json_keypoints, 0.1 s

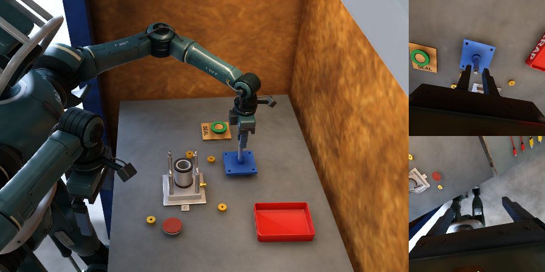R 299 -186 366, 0 0 -100, 0 -100 0, 110. L 549 344 123, -1 1 -100, 27 -96 -1, 26. Base. Camera 610 -768 1105, -12 74 -66, 98 17 2
{"right": {"points": [299.0, -186.5, 485.6, 299.0, -121.4, 365.6, 299.0, -251.4, 365.5]}, "left": {"points": [549.5, 343.2, 243.4, 555.1, 321.7, 123.2, 542.5, 366.1, 123.5]}, "base": [0.0, 0.0, 0.000]}

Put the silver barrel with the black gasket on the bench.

{"right": {"points": [299.0, -186.4, 485.6, 299.0, -121.3, 365.6, 299.0, -251.3, 365.6]}, "left": {"points": [549.8, 343.7, 256.5, 555.2, 321.9, 136.4, 542.7, 366.3, 136.6]}, "base": [0.1, -0.1, 0.000]}
